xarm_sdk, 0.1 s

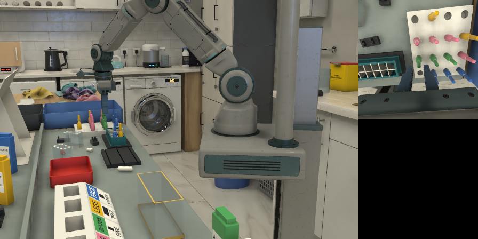R 568 -177 100, 0 -1 -100, 40 -92 1, 22. Base. Camera 110 1258 381, 11 -97 -21, -99 -11 -1
arm.set_servo_cartesian([567.9, -177.0, 100.4, 179.5, 0.0, 23.6])
arm.set_gripper_position(166)
base.move(0.0, 0.0, 0.0)

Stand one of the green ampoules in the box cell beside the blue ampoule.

arm.set_servo_cartesian([568.9, -177.1, 88.3, 179.5, 0.0, 23.6])
